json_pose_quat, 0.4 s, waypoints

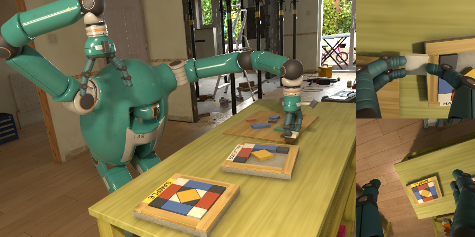R 357 -256 326, 0 0 -100, 0 100 0, 126, tips 0 -75 146, 12 74 147, -12 74 147. L 637 297 62, 0 0 -100, 24 -97 0, 31, tips 0 26 130, 12 -22 130, -12 -22 130. Base. Camera 1192 -651 468, -76 59 -28, 64 76 -10
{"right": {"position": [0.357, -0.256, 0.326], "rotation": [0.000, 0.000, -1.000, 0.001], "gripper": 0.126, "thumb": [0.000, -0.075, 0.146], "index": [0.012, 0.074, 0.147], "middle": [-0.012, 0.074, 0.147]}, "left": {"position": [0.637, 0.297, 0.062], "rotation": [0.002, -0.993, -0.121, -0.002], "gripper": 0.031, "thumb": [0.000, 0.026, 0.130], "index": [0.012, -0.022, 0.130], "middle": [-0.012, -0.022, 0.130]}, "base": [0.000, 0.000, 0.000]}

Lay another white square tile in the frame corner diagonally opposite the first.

{"right": {"position": [0.357, -0.257, 0.326], "rotation": [0.000, 0.000, -1.000, 0.000]}, "left": {"position": [0.681, 0.163, 0.050], "rotation": [0.002, -0.983, -0.182, -0.004], "gripper": 0.016, "thumb": [0.000, 0.019, 0.126], "index": [0.012, -0.016, 0.128], "middle": [-0.012, -0.016, 0.128]}}
